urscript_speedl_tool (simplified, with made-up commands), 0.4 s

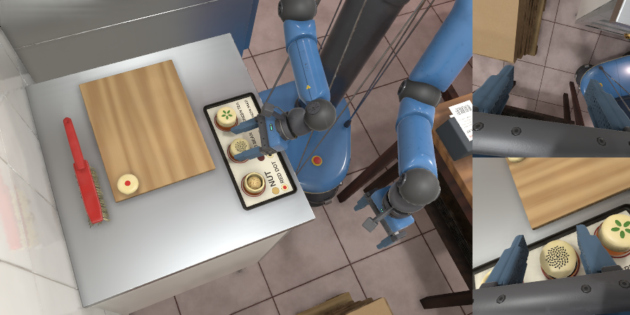R 111 1014 449, -79 61 -9, -12 0 99, 65. L 436 1004 243, -5 99 -12, -41 9 91, 94. Base. Camera 1986, 9 92 37, 99 -10 0

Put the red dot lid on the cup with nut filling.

right: speedl(in_tool([0.158, -0.047, 0.152, 0.42, 0.01, -0.33]), a=5)
right: rq_move(79)
left: speedl(in_tool([0.000, 0.000, 0.000, 0.00, 0.00, 0.00]), a=5)
left: rq_move(0)
set_base([0.000, 0.000, 0.000])
